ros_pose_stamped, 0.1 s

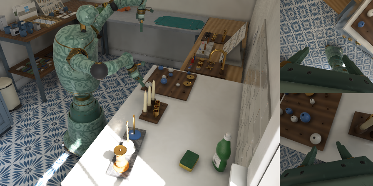R 496 -215 85, 51 7 -85, 13 -99 0, 64. L 482 306 279, 0 0 -100, 0 -100 0, 110. Base. Camera 490 -1536 945, -1 81 -59, 100 1 1
right_pose: {position: {x: 0.4957, y: -0.2146, z: 0.0855}, orientation: {x: -0.961, y: -0.062, z: -0.269, w: 0.019}}
right_gripper: {position: 0.0640}
left_pose: {position: {x: 0.4821, y: 0.3064, z: 0.2790}, orientation: {x: -1.000, y: -0.001, z: -0.002, w: 0.000}}
left_gripper: {position: 0.1100}
base: {forward: 0.0000, left: 0.0000, turn_left: 0.000}

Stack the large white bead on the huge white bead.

right_pose: {position: {x: 0.5046, y: -0.1788, z: 0.0862}, orientation: {x: -0.962, y: -0.076, z: -0.262, w: 0.023}}
left_pose: {position: {x: 0.4818, y: 0.3061, z: 0.2791}, orientation: {x: -1.000, y: -0.001, z: -0.002, w: 0.000}}
